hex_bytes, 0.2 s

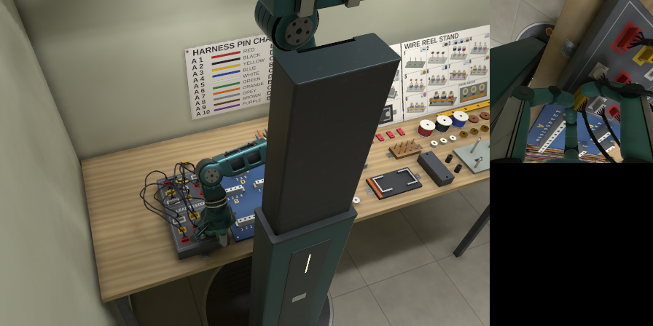R -61 1094 688, -3 99 11, -35 -11 93, 19, tips 0 -5 131, 21 12 140, -21 12 141. Base. Camera 1924, 1 75 67, 100 -2 0

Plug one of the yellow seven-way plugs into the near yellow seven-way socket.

800800800800800800F948008027F37F27F37F28007F37F3800800800
